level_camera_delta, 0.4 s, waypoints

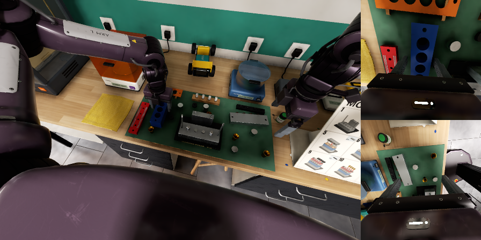R 318 404 248, 0 100 0, -24 0 -97, 110. L -90 551 397, 0 100 0, 97 0 -24, 70. Base. Camera 1359, 0 86 51, 100 0 0

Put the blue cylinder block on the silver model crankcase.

R500500500 L500500500500500500470 B500500500
